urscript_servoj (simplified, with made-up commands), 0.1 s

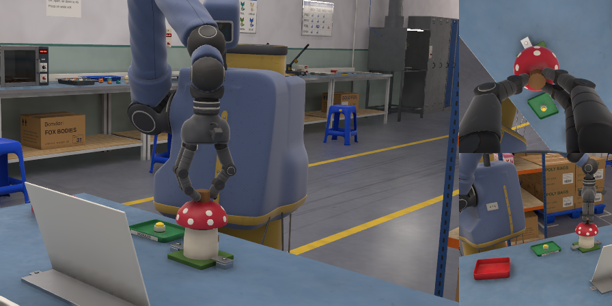R joints 150 -12 -134 100 -21 49 -103, 631 234 962, 0 -1 -100, 68 -73 0, 21, tips 0 -22 175, 15 22 177, -15 21 177. Torso joints 459. Camera 1955 883 1309, -90 -40 -17, -41 91 3
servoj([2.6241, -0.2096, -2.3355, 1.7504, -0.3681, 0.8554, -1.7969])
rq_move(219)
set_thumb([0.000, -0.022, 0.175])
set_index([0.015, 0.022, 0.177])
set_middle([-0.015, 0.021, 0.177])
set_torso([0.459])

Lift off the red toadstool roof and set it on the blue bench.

servoj([2.6604, -0.2361, -2.3856, 1.7594, -0.2612, 0.8535, -2.1809])
rq_move(244)
set_thumb([0.000, 0.007, 0.161])
set_index([0.015, -0.002, 0.167])
set_middle([-0.015, 0.000, 0.169])
